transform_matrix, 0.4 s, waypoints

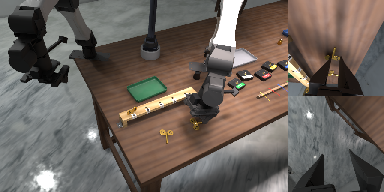R 399 -297 127, -3 -1 -100, 2 100 -1, 75. L 420 252 31, 12 -21 -97, 90 43 2, 24. Camera 992 107 674, -71 -10 -70, -15 99 2
right matrix: -0.999 0.021 -0.031 0.399 0.021 1.000 -0.006 -0.297 0.031 -0.006 -0.999 0.127; gripper: 0.075
left matrix: -0.409 0.905 0.121 0.420 0.881 0.426 -0.208 0.252 -0.240 0.022 -0.970 0.031; gripper: 0.024

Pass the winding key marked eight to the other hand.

left matrix: -0.390 0.915 0.104 0.415 0.883 0.404 -0.240 0.243 -0.261 -0.002 -0.965 0.018
